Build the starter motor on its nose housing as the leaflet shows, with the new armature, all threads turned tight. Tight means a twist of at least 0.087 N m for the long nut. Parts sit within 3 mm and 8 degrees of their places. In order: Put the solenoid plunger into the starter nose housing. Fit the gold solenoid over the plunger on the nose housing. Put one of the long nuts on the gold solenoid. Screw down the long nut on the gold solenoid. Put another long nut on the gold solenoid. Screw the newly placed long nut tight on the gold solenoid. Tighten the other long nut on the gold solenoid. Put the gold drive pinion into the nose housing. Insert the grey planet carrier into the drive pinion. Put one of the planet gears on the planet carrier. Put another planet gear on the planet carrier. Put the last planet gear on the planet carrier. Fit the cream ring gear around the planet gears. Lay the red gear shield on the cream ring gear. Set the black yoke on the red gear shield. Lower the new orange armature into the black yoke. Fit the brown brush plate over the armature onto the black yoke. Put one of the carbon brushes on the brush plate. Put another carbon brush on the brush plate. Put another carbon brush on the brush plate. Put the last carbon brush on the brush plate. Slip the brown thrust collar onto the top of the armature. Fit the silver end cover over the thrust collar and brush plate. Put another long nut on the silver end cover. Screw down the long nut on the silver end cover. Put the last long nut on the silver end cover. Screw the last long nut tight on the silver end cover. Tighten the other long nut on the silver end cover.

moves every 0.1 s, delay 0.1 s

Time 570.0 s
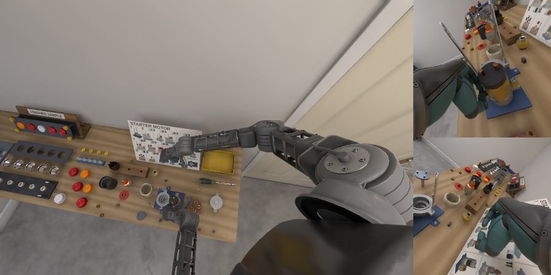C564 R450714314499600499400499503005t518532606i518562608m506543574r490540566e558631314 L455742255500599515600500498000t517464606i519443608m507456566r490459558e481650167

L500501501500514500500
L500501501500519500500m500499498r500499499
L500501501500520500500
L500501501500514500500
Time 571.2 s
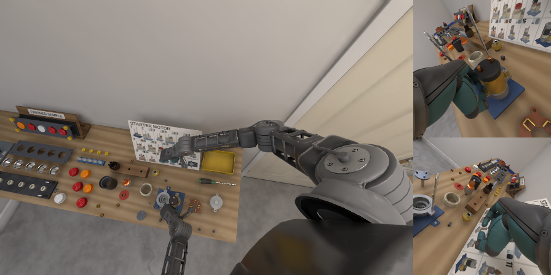C564 R450714314499600499400499503005t518532606i518562608m506543574r490540566e558631314 L455742255508599513588500452000t519464606i518443608m507455563r490457556e468648158

hold
hold
L500500501500500500500
hold
hold
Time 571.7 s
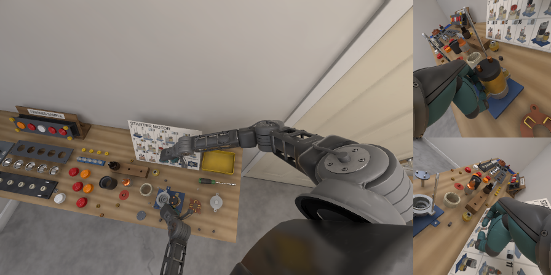C564 R450714314499600499400499503005t518532606i518562608m506543574r490540566e558631314 L455742255507599513588500452000t519464606i518443608m507455563r490457556e468648158

hold
L500500500
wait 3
Lt501483489i504517488
Lt500495497i501506497
Lt500501500i500499500
Lt500504500i500497500
Lt500505501i499495500
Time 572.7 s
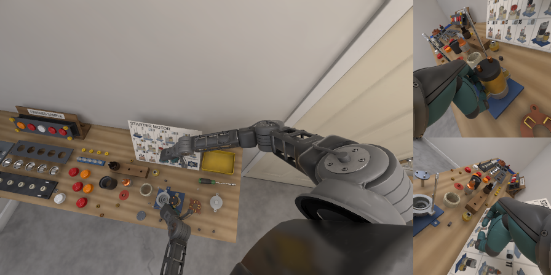C564 R450714314499600499400499503005t518532606i518562608m506543574r490540566e558631314 L455742255507599513587500452001t519465606i518442608m507455563r490457556e468648158

Lt500503500
L500500500t500501500m500501503r500501503
Lt499499500m500501507r500502506
Lm500502507r500502506
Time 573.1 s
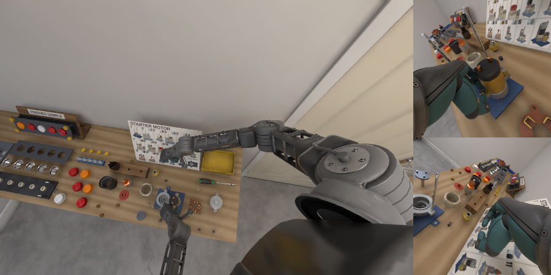C564 R450714314499600499400499503005t518532606i518562608m506543574r490540566e558631314 L455742255507599513587500451006t519469607i518438608m507456565r490458558e468648158

Lm500500506r500501506
Lm500499504
Lm500500502r500500503
Lm499500502
